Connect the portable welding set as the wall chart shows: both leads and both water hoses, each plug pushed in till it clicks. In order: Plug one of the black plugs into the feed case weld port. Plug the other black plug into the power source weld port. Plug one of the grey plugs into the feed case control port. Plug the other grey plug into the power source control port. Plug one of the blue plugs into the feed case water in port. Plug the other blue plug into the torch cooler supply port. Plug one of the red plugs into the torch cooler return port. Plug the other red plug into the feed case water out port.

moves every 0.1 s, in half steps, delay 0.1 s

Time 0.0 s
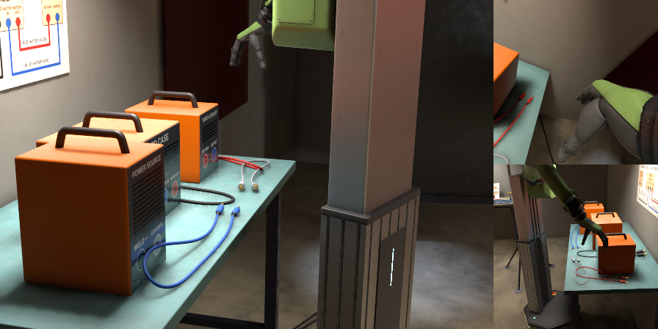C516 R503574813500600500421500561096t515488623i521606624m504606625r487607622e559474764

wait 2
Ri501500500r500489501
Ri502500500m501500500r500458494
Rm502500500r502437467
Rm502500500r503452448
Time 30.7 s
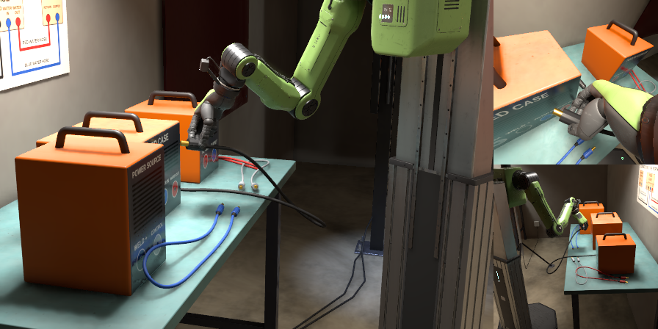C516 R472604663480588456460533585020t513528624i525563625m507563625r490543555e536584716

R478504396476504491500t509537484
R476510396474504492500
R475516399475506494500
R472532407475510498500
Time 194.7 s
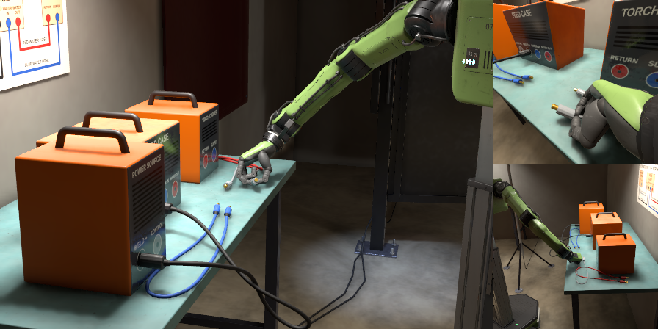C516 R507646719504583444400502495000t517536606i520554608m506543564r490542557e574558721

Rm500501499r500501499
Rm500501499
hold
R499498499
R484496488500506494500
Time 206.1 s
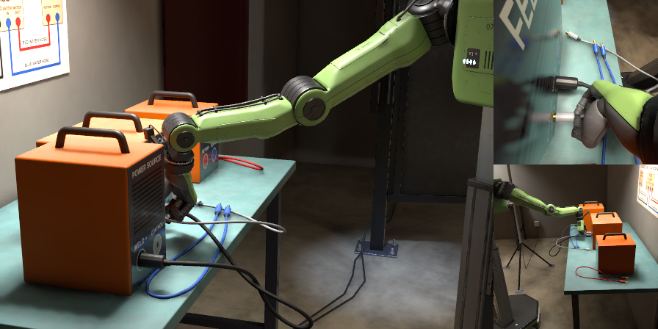C516 R453637618449583475553552567000t513537606i519554609m506545562r490543555e532570632

R478494510
hold
R481492509499500504500
R481492509
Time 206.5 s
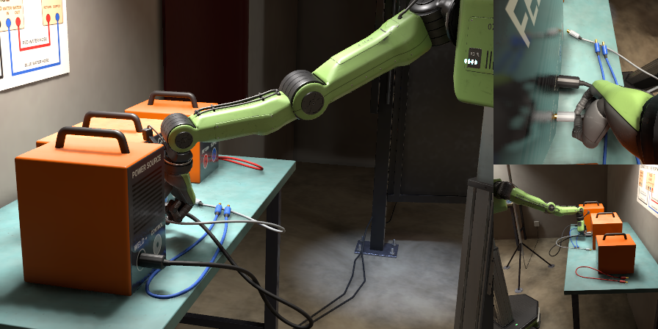C516 R452638618450582474553553566000t513538606i518555610m506545562r490543556e531568631

hold
hold
R493492505500502503500
R500494503501502501500
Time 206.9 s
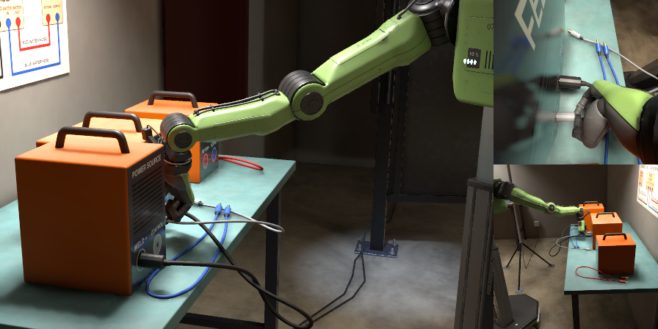C516 R451637618449582474552553566000t513538606i518555610m506545562r490543556e531568632

R506496500
R510496501503502500500
R511496499
R508496500
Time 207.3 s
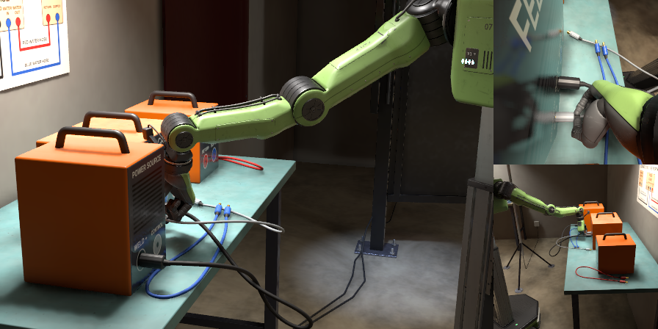C516 R452637618449582475553553566000t514537607i519554609m506545562r490543555e532571633

hold
hold
R504496498
R501498501500500500500
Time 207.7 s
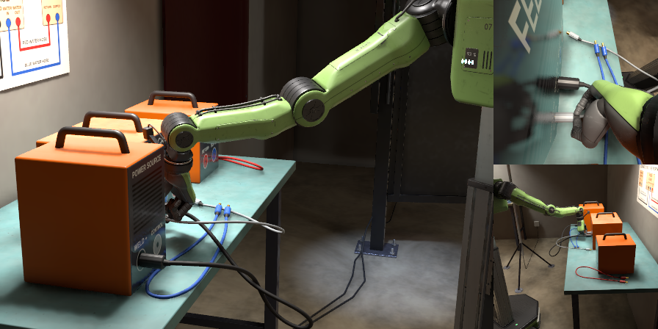C516 R452637618449582475553553567000t514537607i519553609m506545562r490543555e532571633

hold
R501496501
hold
hold
Rt505512493i503489491m500500501r500500501
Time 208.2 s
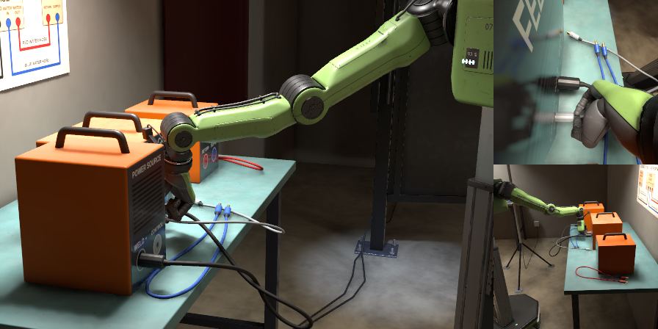C516 R452637618449583475553553567000t514537607i519553609m506545562r490543555e532570632

Rt504503498i501499496m500499505r500499505
Rt503493499i499511498m500499509r500496507
Rt503489501i499515499m500499506r500498509
Rt503488500i498515500r500500508
Rt502492500i499507500m500500504r500501507
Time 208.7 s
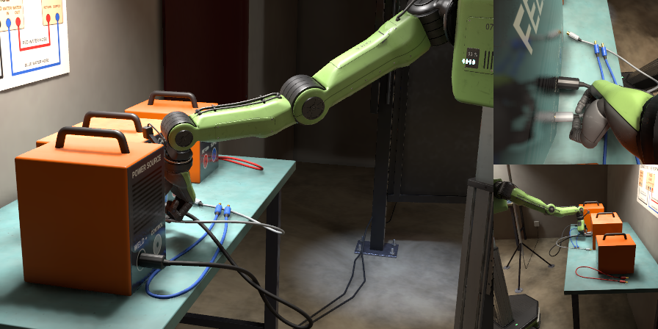C516 R452636619449582475553553567011t516529607i518566608m506544570r490539563e532570632

Rt500497500r500501505
hold
Rm500500501
Rr500502501
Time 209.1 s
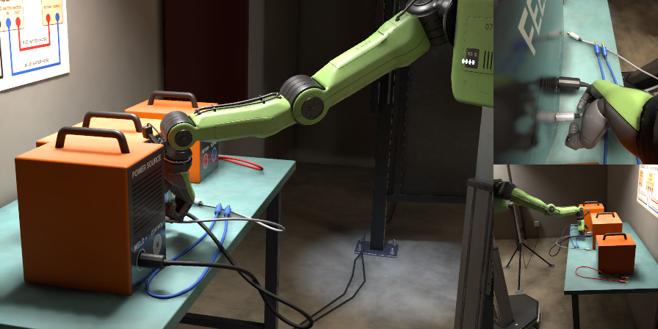C516 R451636618449582475553553566017t517524607i517570607m506544574r490540568e532570632

R507498501
R511490502501500501500
R519480503503502503500r501501500
R526468504504502501500i499501500
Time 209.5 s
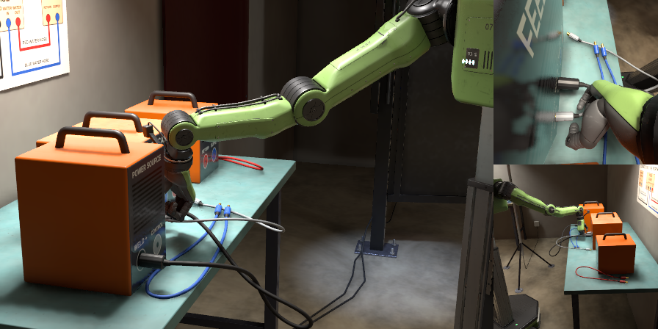C516 R452635618449582476553553567017t517524607i517569607m506544574r490541568e533572633

R533458503504500501500r500500499
R535452500504500501500r500499498
R534456498504500501500i500499500
R528462499r500499499
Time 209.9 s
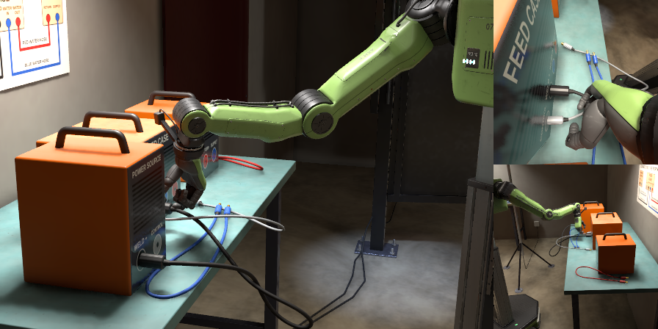C516 R458627619447582479552551568018t517524607i517570608m506544574r490541567e538580637

R520476499501500501500
R508488500
hold
hold
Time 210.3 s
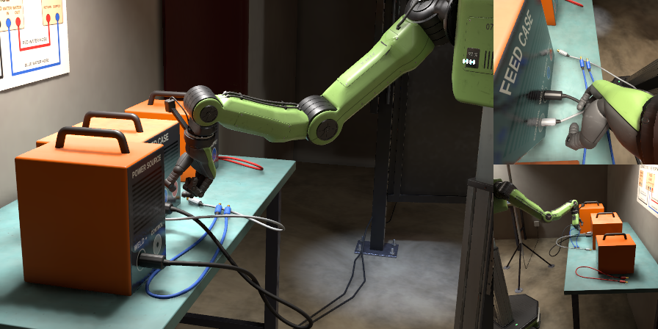C516 R463622619446582480552551569017t517524607i517569607m506544574r490540566e540583639

hold
hold
R507506528504502501500
R514514559510504504500t500503499i500497499m500500499r500500499
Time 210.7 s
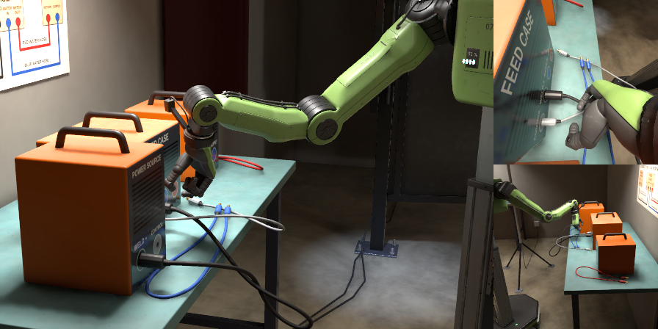C516 R463622621446582481552550569017t517524607i517569607m506544574r490540566e541583641

R524520587516506503500t500501500i500500501m500500501r499500500
R532520602519506503500t500503499i500498499m500500499
R537520606521506503500t501500500i500501500m500500501r500500501
R541518604523506504500
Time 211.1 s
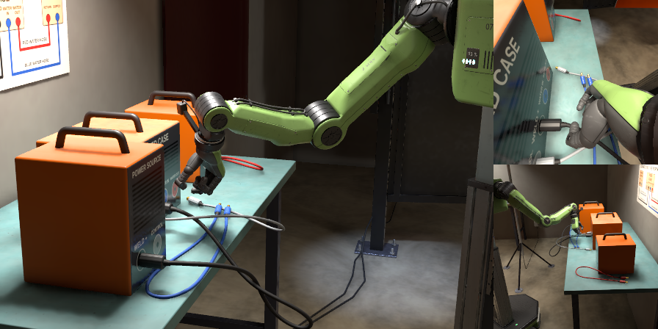C516 R468626638444582492553544572014t517526606i517568607m506543574r490540566e545588651

R545518605524504503500t500499501
R546518604524502500500
R548516602527502497500
R549516604525502496500
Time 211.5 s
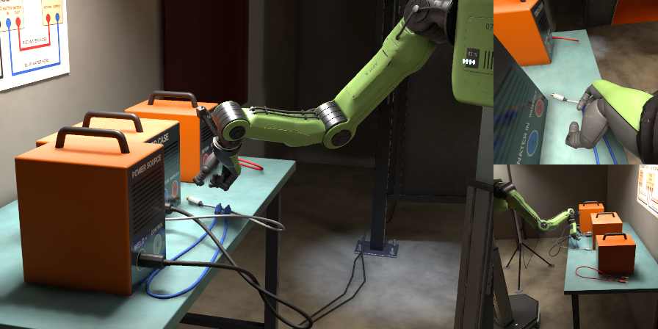C516 R477630661442581508555531578015t517525607i517569607m506543575r490540566e553592668

R549514601527502494500
R550512599528502493500
R553514599528502490500
R553516594526504489500
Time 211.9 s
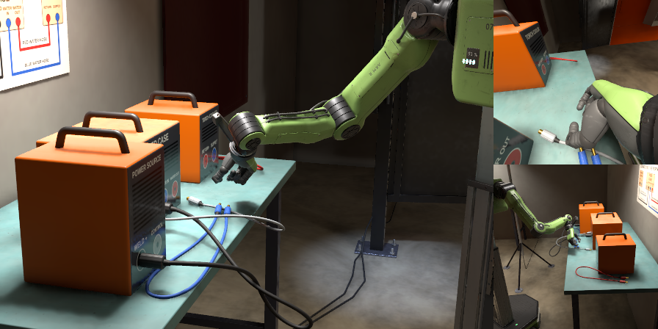C516 R489633685447581526557511582016t517525607i517569607m506543575r490540566e562589688

R543522571519506485500
R529526545511506485500
R517518520505504491500
hold
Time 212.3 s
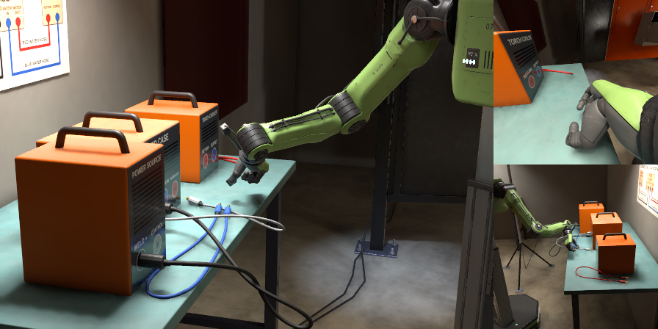C516 R496637696455582535560498580016t517525607i517569607m506543575r490540566e565588692

hold
hold
hold
B501500501
